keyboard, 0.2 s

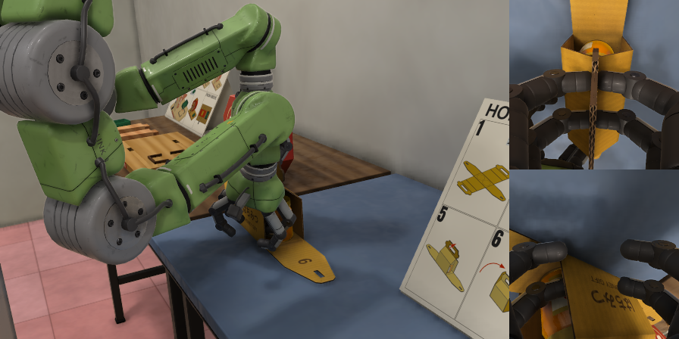R -39 414 956, -15 91 39, -89 -30 34, 41, tips 18 -28 131, 18 29 131, -18 28 130, -18 -28 131. L -15 324 1053, -4 100 -2, 93 4 37, 0, tips 19 7 131, 18 -7 130, -18 -5 128, -18 6 128. Base. Camera 439, -2 29 96, 100 8 0

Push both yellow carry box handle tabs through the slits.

R> d5 r1 s10 z3 thumb 0 -3 0 index 0 3 0 middle 0 2 -1 ring 0 -3 0
